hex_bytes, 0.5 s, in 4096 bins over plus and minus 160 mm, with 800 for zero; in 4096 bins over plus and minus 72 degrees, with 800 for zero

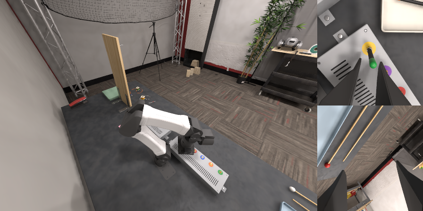R 600 479 -34, 59 67 45, -15 -46 87, 75. L 145 577 375, 1 96 29, 100 1 -6, 27. Camera 656, 0 64 77, 100 0 0

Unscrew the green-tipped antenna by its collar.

8008008008008008000008817A99097FC82485CA46
